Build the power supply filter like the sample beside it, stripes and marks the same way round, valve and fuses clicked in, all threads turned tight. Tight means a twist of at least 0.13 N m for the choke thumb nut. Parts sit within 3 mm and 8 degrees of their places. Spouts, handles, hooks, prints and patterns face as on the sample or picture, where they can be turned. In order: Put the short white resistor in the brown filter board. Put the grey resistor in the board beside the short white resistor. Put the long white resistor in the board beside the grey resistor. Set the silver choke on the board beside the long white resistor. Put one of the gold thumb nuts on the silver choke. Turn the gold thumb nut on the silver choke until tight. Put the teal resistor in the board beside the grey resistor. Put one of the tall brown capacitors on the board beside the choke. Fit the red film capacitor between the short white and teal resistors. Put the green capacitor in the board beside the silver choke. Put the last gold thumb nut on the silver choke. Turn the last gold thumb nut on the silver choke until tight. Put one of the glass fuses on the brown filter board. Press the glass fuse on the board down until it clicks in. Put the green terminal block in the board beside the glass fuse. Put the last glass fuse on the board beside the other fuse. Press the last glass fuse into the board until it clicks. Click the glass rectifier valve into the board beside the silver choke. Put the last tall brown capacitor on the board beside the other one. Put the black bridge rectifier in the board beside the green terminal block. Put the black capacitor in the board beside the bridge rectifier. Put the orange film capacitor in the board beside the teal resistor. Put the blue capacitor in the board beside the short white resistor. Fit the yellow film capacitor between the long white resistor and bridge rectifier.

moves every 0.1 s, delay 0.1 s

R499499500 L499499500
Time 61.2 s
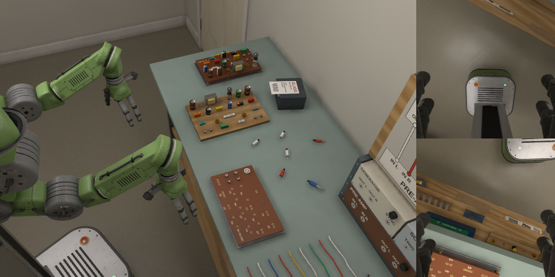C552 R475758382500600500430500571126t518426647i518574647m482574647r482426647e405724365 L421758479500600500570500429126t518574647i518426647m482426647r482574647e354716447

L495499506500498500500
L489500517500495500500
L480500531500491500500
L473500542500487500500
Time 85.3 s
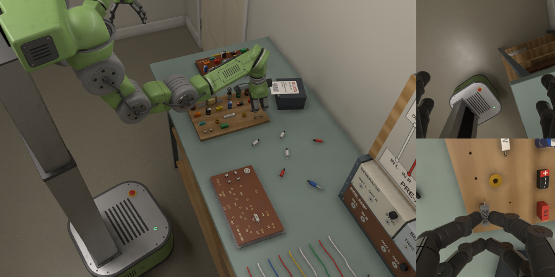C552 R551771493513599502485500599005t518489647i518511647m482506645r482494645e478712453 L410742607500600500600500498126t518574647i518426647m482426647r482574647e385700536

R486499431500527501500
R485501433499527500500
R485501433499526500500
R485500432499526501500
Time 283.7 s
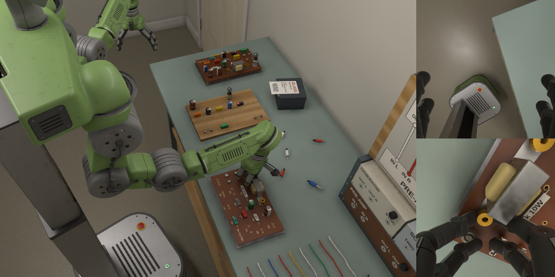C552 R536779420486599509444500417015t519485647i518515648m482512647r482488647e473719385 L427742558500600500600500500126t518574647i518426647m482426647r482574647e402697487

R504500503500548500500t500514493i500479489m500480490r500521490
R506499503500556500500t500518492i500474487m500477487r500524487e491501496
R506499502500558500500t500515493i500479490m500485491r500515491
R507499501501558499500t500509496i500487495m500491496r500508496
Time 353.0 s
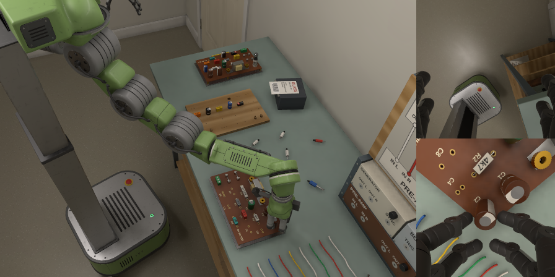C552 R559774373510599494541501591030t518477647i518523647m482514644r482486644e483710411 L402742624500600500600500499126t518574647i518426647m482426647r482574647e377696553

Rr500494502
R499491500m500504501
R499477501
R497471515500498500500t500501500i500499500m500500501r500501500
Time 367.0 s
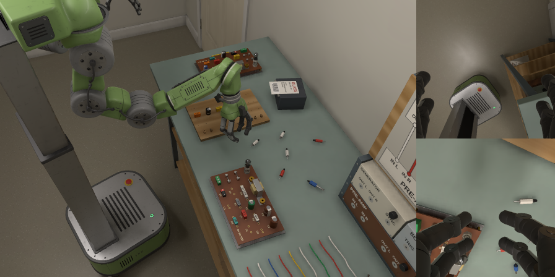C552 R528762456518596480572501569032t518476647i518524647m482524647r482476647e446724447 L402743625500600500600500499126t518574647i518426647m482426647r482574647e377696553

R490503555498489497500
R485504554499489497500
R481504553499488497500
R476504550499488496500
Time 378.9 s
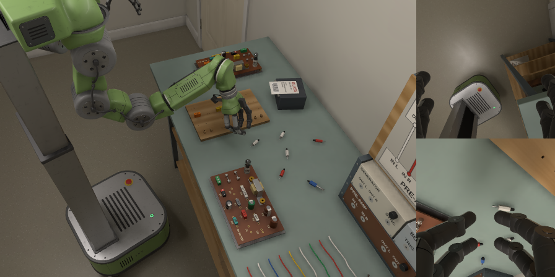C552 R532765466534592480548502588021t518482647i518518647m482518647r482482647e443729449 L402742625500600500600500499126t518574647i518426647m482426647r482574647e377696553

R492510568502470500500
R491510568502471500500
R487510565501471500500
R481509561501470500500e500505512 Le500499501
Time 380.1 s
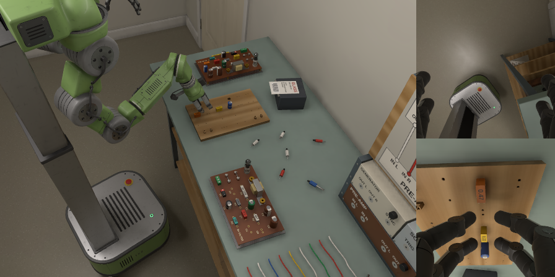C552 R496774501537592514465500594021t518482647i518518647m482518647r482482647e421734438 L401742624500600500600500499126t518574647i518426647m482426647r482574647e377696553

R494503496500500500500
hold
hold
hold
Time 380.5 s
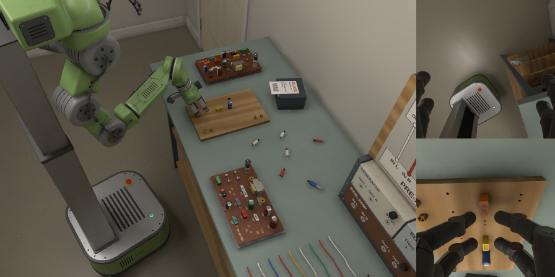C552 R493775499537592514465500594021t518482647i518518647m482518647r482482647e418734435 L402743625500600500600500499126t518574647i518426647m482426647r482574647e377696553

hold
hold
R500500499
R500500498
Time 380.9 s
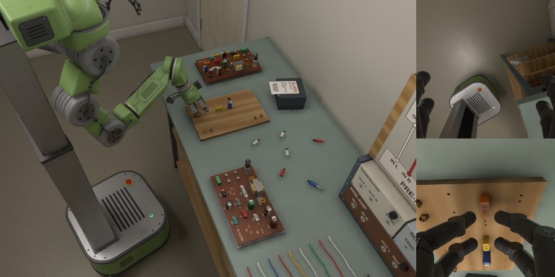C552 R493775499537592514465500594021t518482647i518518647m482518647r482482647e418734436 L402742625500600500600500499126t518574647i518426647m482426647r482574647e377696553

R500500498
hold
hold
R500505499
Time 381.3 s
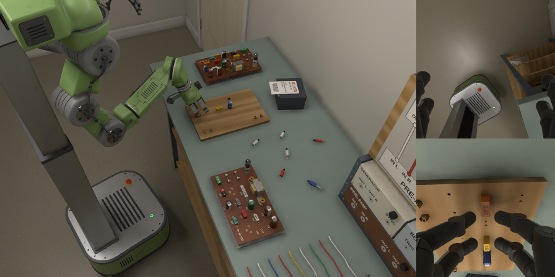C552 R493775499537592514465500594021t518482647i518518647m482518647r482482647e418734435 L402742625500600500600500499126t518574647i518426647m482426647r482574647e377696553

R500510499500499500500
R500512499
R500509499
R500505499
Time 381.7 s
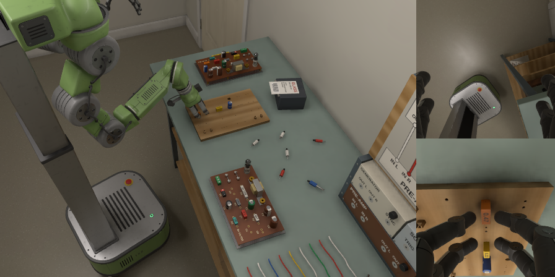C552 R493779499536592514464500593021t518482647i518518647m482518647r482482647e418735435 L402742625500600500600500499126t518574647i518426647m482426647r482574647e377696553

hold
hold
Rt500503500i500497500m500497500r500503500
Rt500505500i500494500m500495500r500505500
Rt500505500m500495500r500505500
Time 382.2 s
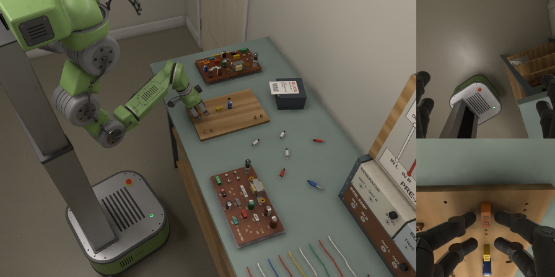C552 R493780499536592514464500593020t518482647i518518647m482518647r482482647e418735435 L402742625500600500600500499126t518574647i518426647m482426647r482574647e377696553

Rt500505500i500494500m500495500r500505500
Rt500505500i500494500m500495500r500505500
Rt500501500i500497500m500495500r500505500
Ri500499499m500494500r500506500
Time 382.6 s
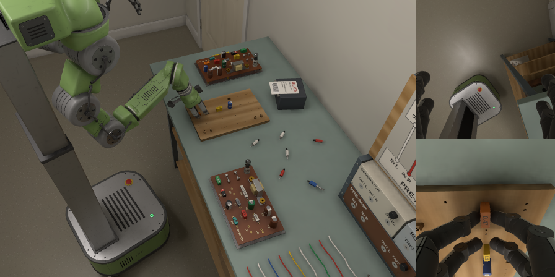C552 R493780499536592514464500593008t518488647i518512647m482512647r482488647e418735435 L402742625500600500600500499126t518574647i518426647m482426647r482574647e377696553

Rt500500499m500494500r500506500
Rt500504499i500494498m500497499r500503499
Rt500508497i500489496m500494496r500506496
Rt500511496i500484494m500489494r500511494
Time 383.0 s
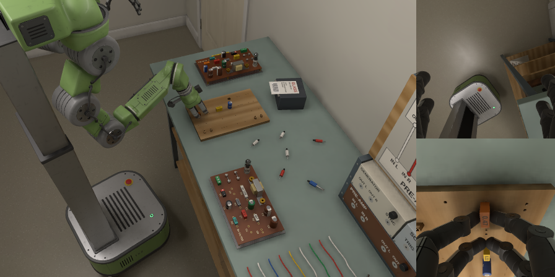C552 R493780499536592514464500593007t518488647i518511647m482506646r482494646e418735435 L402742625500600500600500499126t518574647i518426647m482426647r482574647e377696553

Rm500489494r500511494
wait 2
R499488499
R500473499
R501454500
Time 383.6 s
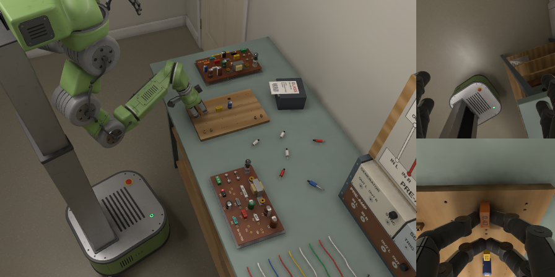C552 R493779499536592514464500593006t518489647i518511647m482506645r482494646e418735435 L402742625500600500600500499126t518574647i518426647m482426647r482574647e377696553

R505443502500501500500
R521445509500502500500
R540457515500504501500
R556476515500506501500e547491542
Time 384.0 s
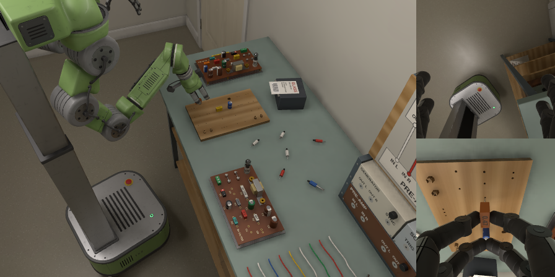C552 R497759500537592514465500594006t518489647i518511647m482506645r482494646e424731441 L402742625500600500600500499126t518574647i518426647m482426647r482574647e377696553

R562490507500509500500e544493534
R552498480500513499500e528497514
R537498451500516499500e511499496
R526499434500518499500e502501487
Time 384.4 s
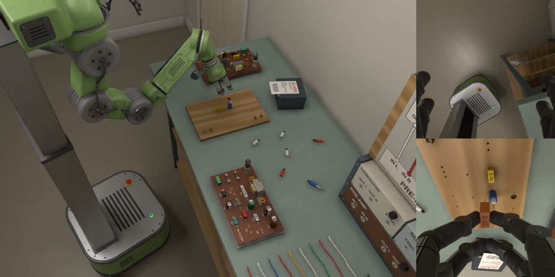C552 R520753502537592509477500597006t518489647i518511647m482506645r482494645e440727454 L402743625500600500600500499126t518574647i518426647m482426647r482574647e377696553

R522499430500519499500e502501487
R520500431500519499500e502501488
R519500431500518500500e504501489
R517500431499518500500e504500489
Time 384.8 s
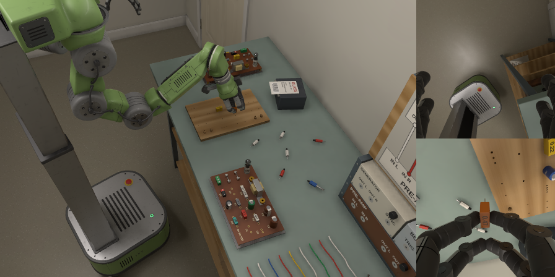C552 R530752475539592500502499600006t518489647i518511647m482506645r482494646e441728449 L401742624500600500600500499126t518574647i518426647m482426647r482574647e377696553

R514500430499519500500e505500489
R511500429499520499500e506500489
R510500428499520499500e509500488
R508500428499520500500e513499488
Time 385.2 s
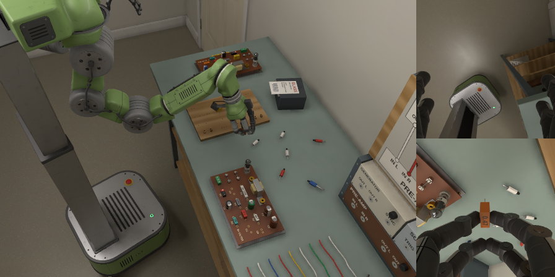C552 R536752447537592490528500596006t518489647i518511647m482506645r482494645e444727444 L402743625500600500600500499126t518574647i518426647m482426647r482574647e377696553

R507499429499521500500
R502500429499522500500
R498500429499523499500
R495499428499525499500
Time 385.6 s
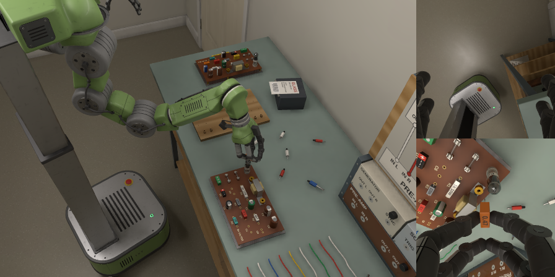C552 R539752418532592479554500584006t518489647i518511647m482506645r482494646e449726438 L402742625500600500600500499126t518574647i518426647m482426647r482574647e377696553

R495499428499527500500
R495501429499528500500
R496505432499527500500
R497515444499523500500
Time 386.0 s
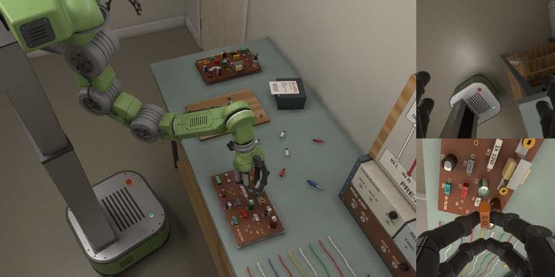C552 R538752388523592469581500559006t518489647i518511647m482506645r482494645e456723430 L402742625500600500600500499126t518574647i518426647m482426647r482574647e377696553

R498526458499517500500
R498534473499511499500
R498537484499507499500
R497534493
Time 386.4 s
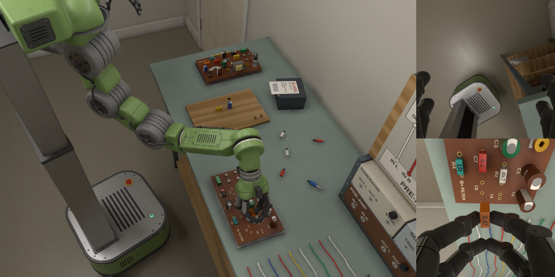C552 R537761370514592464593500537006t518489647i518511647m482506645r482494645e461722424 L402742624500600500600500499126t518574647i518426647m482426647r482574647e377696553

R498527498
R498518500
R499511500
hold
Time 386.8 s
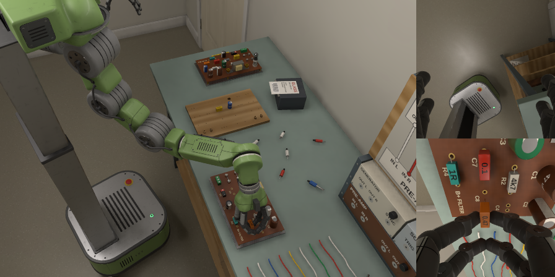C552 R537772368513592463594500534006t518489647i518511647m482506645r482494645e460725424 L402742625500600500600500499126t518574647i518426647m482426647r482574647e377696553

hold
hold
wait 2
R498499501
R498499501500501500500
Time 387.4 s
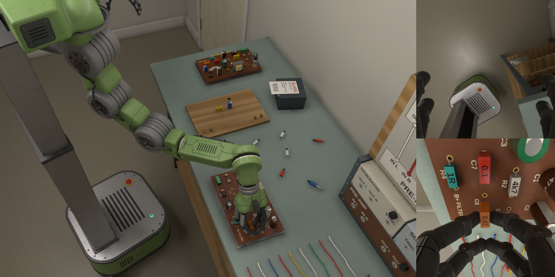C552 R537774368513592463594500534006t518489647i518511647m482506645r482494646e459725424 L402742625500600500600500499126t518574647i518426647m482426647r482574647e377696553

hold
hold
hold
R499503499
R499508499
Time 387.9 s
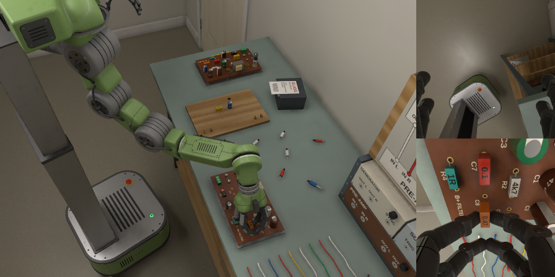C552 R537774368513592463594500534006t518489647i518511647m482506645r482494645e459725424 L402742625500600500600500499126t518574647i518426647m482426647r482574647e377696553

R499510499
R500508500
R499505500
hold
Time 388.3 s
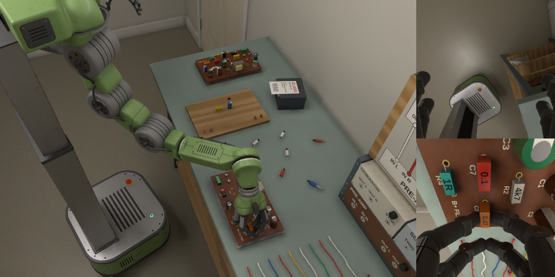C552 R537777368513592463594500533006t518489647i518511647m482506645r482494645e459726424 L402742625500600500600500499126t518574647i518426647m482426647r482574647e377696553

hold
Rt500508496i500489495m500492496r500508496
Rt500503499i500496499m500497499r500503499
Rt500499500i500501500m500501500r500499500
Rt500499500i500501500m500501500r500499500
Rt500498500i500502500m500502500r500498500
Rt500498500i500502500m500502500r500498500
Rt500496500i500504500m500506500r500494500
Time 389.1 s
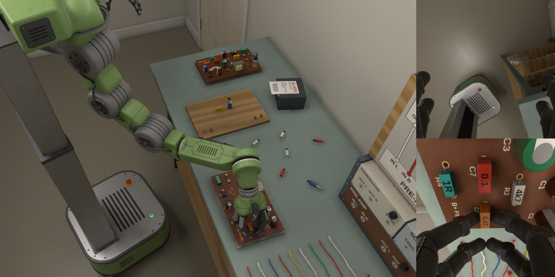C552 R537778368513592463594500534011t518486647i518513647m482508646r482492646e459726424 L402742625500600500600500499126t518574647i518426647m482426647r482574647e377696553

Ri500503499m500507500r500493500
Rt500499499
Rm500503501
R499496500t500501500m500502501r500498501
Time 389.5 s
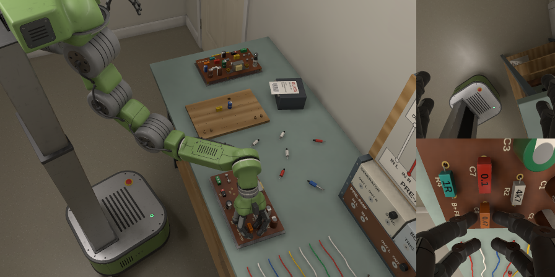C552 R537778368513592463594500534017t518484647i518516647m482514646r482486646e459726424 L402742625500600500600500499126t518574647i518426647m482426647r482574647e377696553

R499483500
R499467501
R499451509500499500500
R498444521501498500500t500497500i500502500m500503500r500498500
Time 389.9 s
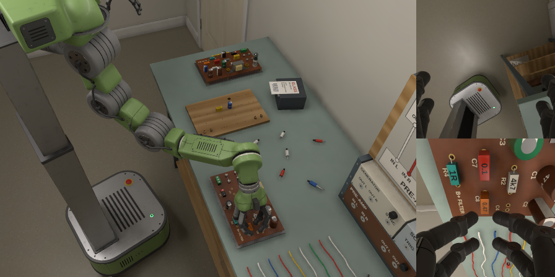C552 R537769368513592463594500534016t518484647i518516646m482516647r482484647e460725424 L402742624500600500600500499126t518574647i518426647m482426647r482574647e377696553

R496455541501496501500t500494500i500506500m500506500r500494500e498494513 Le500499500
R494473558502495501500e492501521
R494493569502494501500m500504500
R494504571503494501500
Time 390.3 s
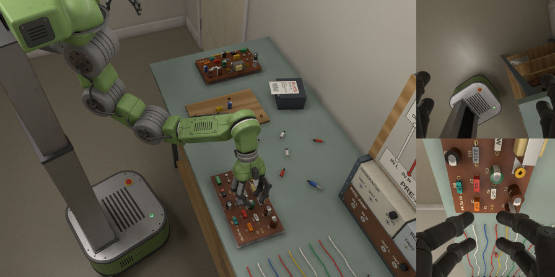C552 R535753386515592465592500539027t518479647i518521646m482521647r482479647e458723429 L402742625500600500600500499126t518574647i518426647m482426647r482574647e377696553

R493511572503494502500
R494511572503494502500
R494511572502494502500
R494511572503494501500
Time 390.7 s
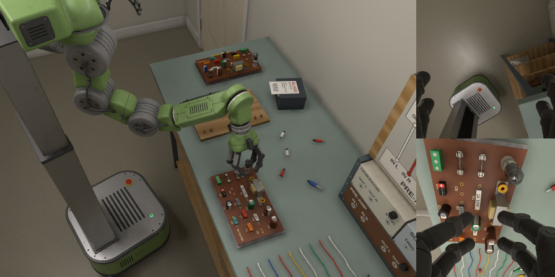C552 R533757416516594469588500547028t518478647i518522646m482522647r482478647e451724439 L402742625500600500600500499126t518574647i518426647m482426647r482574647e377696553

R493512572503494501500
R494512571503494501500
R494512571503494502500
R494511572503494502500
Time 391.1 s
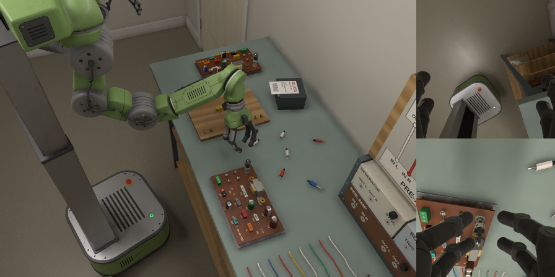C552 R531762445518594472584500554028t518478647i518522646m482522647r482478647e448724446 L402742625500600500600500499126t518574647i518426647m482426647r482574647e377696553

R494511572503494501500e507500520 Le500499501
R494511572503494501500
R494511571503494501500
R494511571503494502500
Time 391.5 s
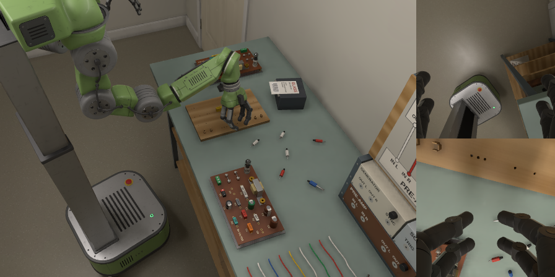C552 R529766474518595476579500561028t518478647i518522646m482522647r482478647e450724453 L402742625500600500600500499126t518574647i518426647m482426647r482574647e377696553

R494511568502494502500
R494511561502494501500
R496510546502496500500
R497509530502497501500
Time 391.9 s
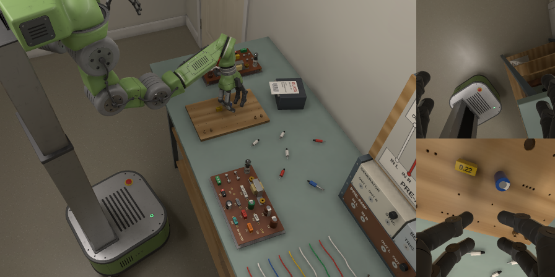C552 R527771501518596479574501567028t518478647i518522646m482522647r482478647e455720465 L402742625500600500600500499126t518574647i518426647m482426647r482574647e377696553

R498507516
R498504509
R499501503
hold
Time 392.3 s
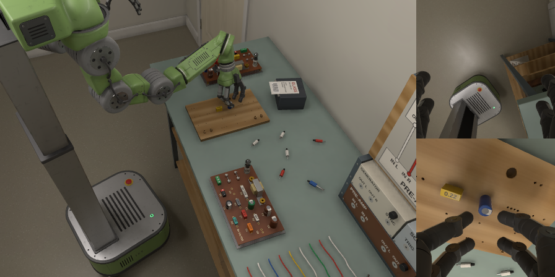C552 R526773508517597481573501568028t518478647i518522646m482522647r482478647e457719469 L402742625500600500600500499126t518574647i518426647m482426647r482574647e377696553

hold
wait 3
R500500498
hold
R500500498
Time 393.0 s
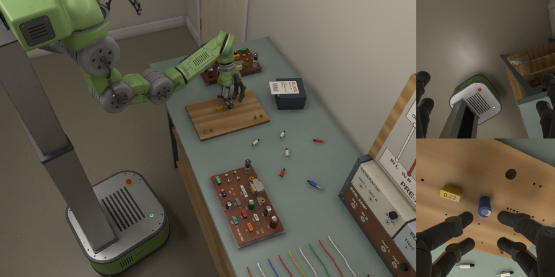C552 R526773508517597481573500568028t518478647i518522646m482522647r482478647e457719469 L402742625500600500600500499126t518574647i518426647m482426647r482574647e377696553

hold
hold
R500505499
R500510498
R499512498501501500500
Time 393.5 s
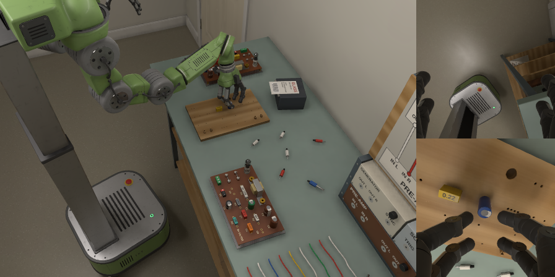C552 R526775507517597481573501568028t518478647i518522646m482522647r482478647e457719469 L402742625500600500600500499126t518574647i518426647m482426647r482574647e377696553

R499509499
R499505499
hold
hold
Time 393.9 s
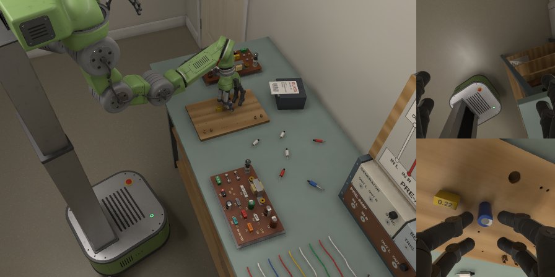C552 R526778507517597481574500567028t518478647i518522646m482522647r482478647e456721469 L402742625500600500600500499126t518574647i518426647m482426647r482574647e377696553

Rt500503500i500497500m500497500r500503500
Rt500506500i500495500m500495500r500506500
Rm500495500
Rt500505500i500495500m500495500r500506500
Rt500505500i500495500m500495500r500506500
Rt500505500i500495500m500495500r500506500
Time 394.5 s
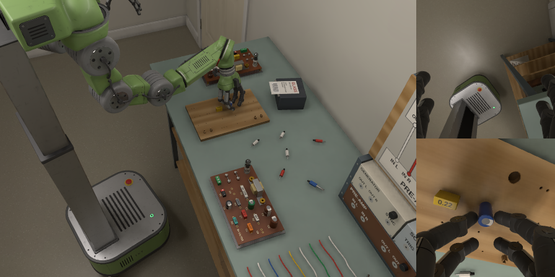C552 R526778507517597481574500568017t518484647i518517647m482517647r482484647e456721469 L402742625500600500600500499126t518574647i518426647m482426647r482574647e377696553

Rt500500499i500500499m500494500r500506500
Ri500500499m500494499r500506499
Rt500500499m500494499r500506499
Rm500495500r500505500
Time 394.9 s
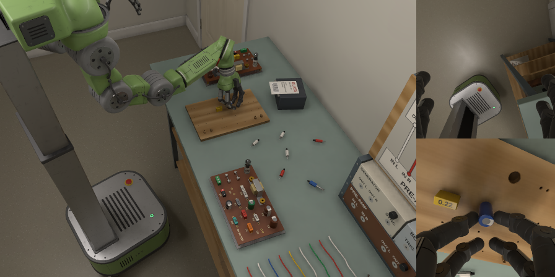C552 R526778507517597481574500568016t518485647i518517647m482510647r482491647e456721469 L402742625500600500600500499126t518574647i518426647m482426647r482574647e377696553

Rm500496500
Rt500502499i500497499m500498499r500502499
Rt500505498i500492497m500493496r500507496
Rt500509497i500487496m500489494r500512494
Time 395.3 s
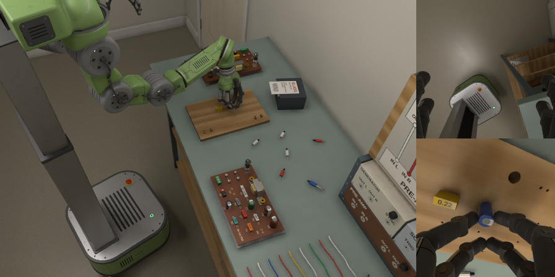C552 R526778507517597481574500568016t518485646i518517646m482507647r482494647e456721469 L402742625500600500600500499126t518574647i518426647m482426647r482574647e377696553

Rt500509497i500487496m500488494r500512494
Ri500488496r500512494
Rr500512494
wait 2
R500488499
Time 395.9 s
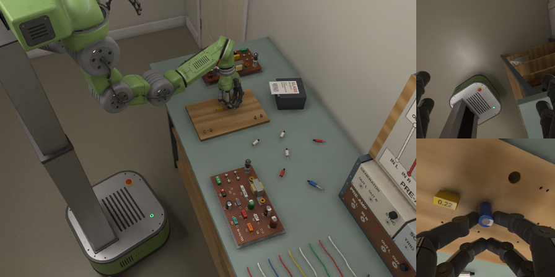C552 R526778507517597481574500568013t518486646i518515646m482506646r482495646e456721469 L402742625500600500600500499126t518574647i518426647m482426647r482574647e377696553

R500477495500501500500
R502469479500506499500
R504470460500512500500
R506474444500518500500
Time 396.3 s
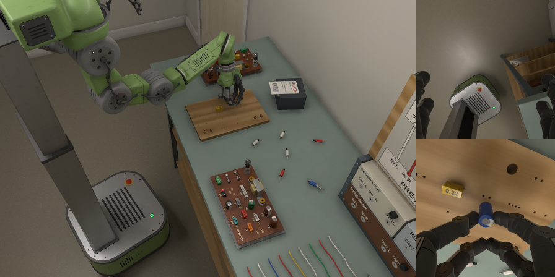C552 R527771504517597481576499565013t518486646i518515646m482506646r482495646e456719467 L402743625500600500600500499126t518574647i518426647m482426647r482574647e377696553

R507481435500521501500e500497478
R508486431500522501500e502499477
R508488431499523500500
R508488431499523500500
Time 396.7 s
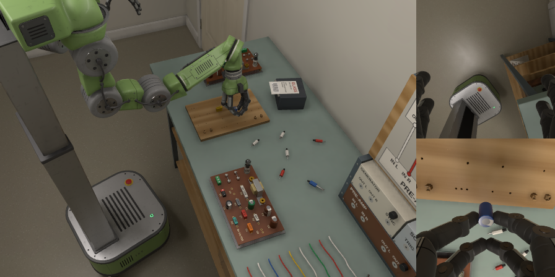C552 R529762480511597478590499543013t518486646i518515646m482506646r482495646e456718458 L402742625500600500600500499126t518574647i518426647m482426647r482574647e377696553

R507489431499522500500
R507488430499522500500
R507488431499522500500
R508488431500523500500
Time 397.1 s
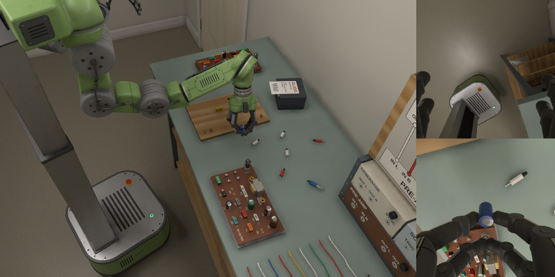C552 R532758452504597475599500512013t518486646i518515646m482506646r482495646e457715449 L402742625500600500600500499126t518574647i518426647m482426647r482574647e377696553

R508488431499523500500e517490479
R508487431499522500500e520491477
R507488432499522500500
R507487431500522500500
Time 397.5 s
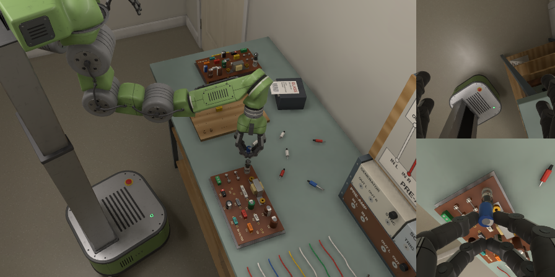C552 R536753424495597476598500481013t518486646i518515646m482506646r482495646e464711440 L402742625500600500600500499126t518574647i518426647m482426647r482574647e377696553

R507488432500522500500
R508488431499522499500
R507490432499521499500
R507499436499520499500e524487466 Le501499501
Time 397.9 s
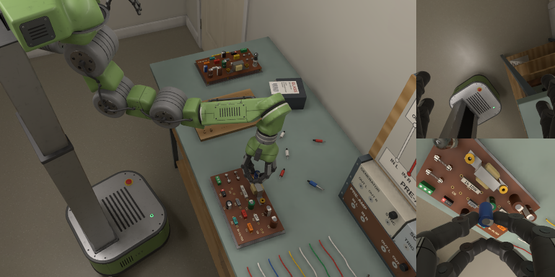C552 R539748396487597479587501451013t518486646i518515646m482506646r482495646e474703428 L402742625500600500600500499126t518574647i518426647m482426647r482574647e377696553

R506509443499518499500
R504521457499514499500
R503528471499509499500
R501535484499505499500
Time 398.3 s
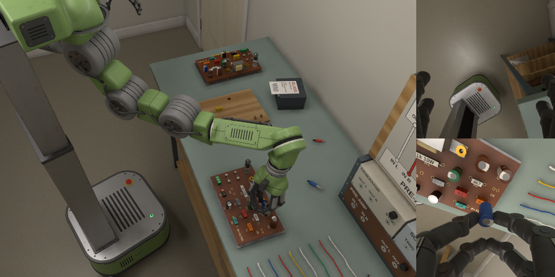C552 R541751373482597483571501430013t518486646i518515646m482506646r482495646e482698415 L402742624500600500600500499126t518574647i518426647m482426647r482574647e377696553

R501536491499503499500
R500532496
R500525499
R500517500
